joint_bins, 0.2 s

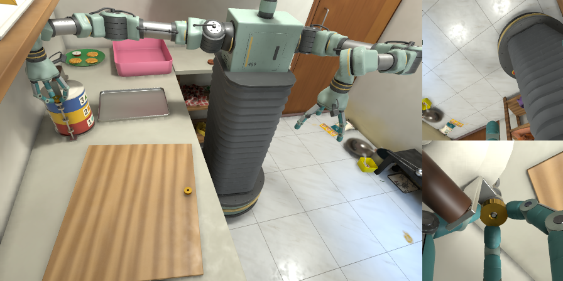R joints 61 96 -53 49 -135 122 63, 206 -803 210, 0 1 -100, 88 48 0, 21, tips 0 -21 146, 20 11 146, -10 5 142. L joints 102 32 -89 112 -116 114 -48, 438 114 237, 0 0 -100, 0 -100 0, 142, tips 0 82 147, 71 -41 147, -71 -41 147. Torso joints 362. Base. Camera 987 -434 732, -70 20 -69, 18 98 10

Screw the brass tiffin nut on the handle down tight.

123 132 126 135 138 121 83 40 128 121 130 136 133 130 125 130 129 128 128 128 128 128 128 128 255 128 128 128 128 128 128 128 128 128 128 128 128 128
